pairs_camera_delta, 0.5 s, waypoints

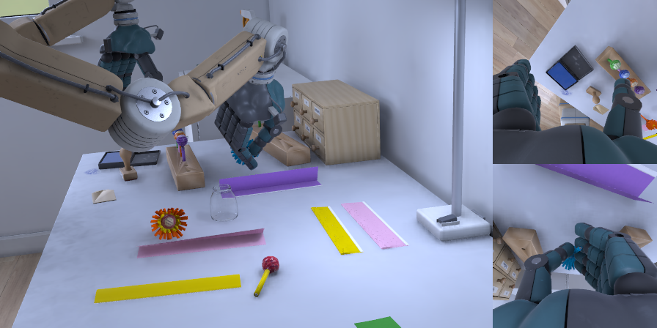R 5 -37 1387, -11 78 62, -90 18 -40, 0, tips 0 -14 180, 43 10 183, 14 10 183, -14 10 183, -43 10 183. L -276 -166 1563, 8 96 29, 80 11 -59, 156, tips 0 97 180, 43 -93 183, 14 -93 183, -14 -93 183, -43 -93 183. Camera 428, -8 -95 -29

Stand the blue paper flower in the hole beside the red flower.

R: position x=+2 y=+20 z=+5 rotation rx=-0.2 ry=-0.3 rz=-0.4 thumb thumb_x=+0 thumb_y=+4 thumb_z=-2 index index_x=+0 index_y=-2 index_z=-1 middle middle_x=+0 middle_y=-4 middle_z=-2 ring ring_x=+0 ring_y=-3 ring_z=-1 little little_x=+0 little_y=-2 little_z=-1 | L: position x=+0 y=+0 z=+0
